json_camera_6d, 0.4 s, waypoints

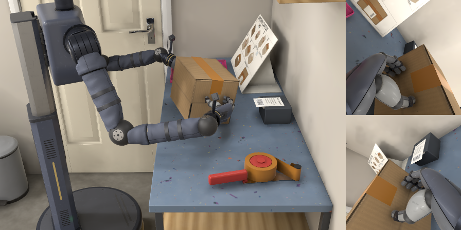R 172 -63 1637, -25 -46 85, 95 2 30, 61, tips 15 9 124, 21 85 125, 4 85 125, -12 85 121, -27 87 109. L 92 -199 1886, 26 45 -85, -91 -17 -37, 63, tips 14 -7 124, 21 -85 125, 4 -85 125, -13 -85 122, -27 -84 111. Base. Camera 889, -4 -87 -49
{"right": {"position": [0.172, -0.063, 1.637], "rotation": [0.156, -0.887, -0.434, 0.954, 0.022, 0.297], "gripper": 0.061, "thumb": [0.015, 0.009, 0.124], "index": [0.021, 0.085, 0.125], "middle": [0.004, 0.085, 0.125], "ring": [-0.012, 0.085, 0.121], "little": [-0.027, 0.087, 0.109]}, "left": {"position": [0.092, -0.199, 1.886], "rotation": [0.315, -0.875, -0.368, -0.912, -0.171, -0.373], "gripper": 0.063, "thumb": [0.014, -0.007, 0.124], "index": [0.021, -0.085, 0.125], "middle": [0.004, -0.085, 0.125], "ring": [-0.013, -0.085, 0.122], "little": [-0.027, -0.084, 0.111]}, "base": [0.000, 0.000, 0.000]}

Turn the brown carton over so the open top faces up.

{"right": {"position": [0.164, -0.083, 1.632], "rotation": [0.543, -0.791, -0.282, 0.806, 0.396, 0.440], "gripper": 0.059, "thumb": [0.015, 0.010, 0.124], "index": [0.022, 0.084, 0.125], "middle": [0.004, 0.084, 0.125], "ring": [-0.012, 0.084, 0.121], "little": [-0.027, 0.087, 0.109]}, "left": {"position": [0.094, -0.215, 1.873], "rotation": [0.673, -0.714, -0.195, -0.699, -0.528, -0.481], "gripper": 0.058, "thumb": [0.016, -0.012, 0.125], "index": [0.021, -0.083, 0.126], "middle": [0.004, -0.084, 0.125], "ring": [-0.013, -0.085, 0.122], "little": [-0.028, -0.087, 0.109]}, "base": [0.000, 0.000, 0.000]}
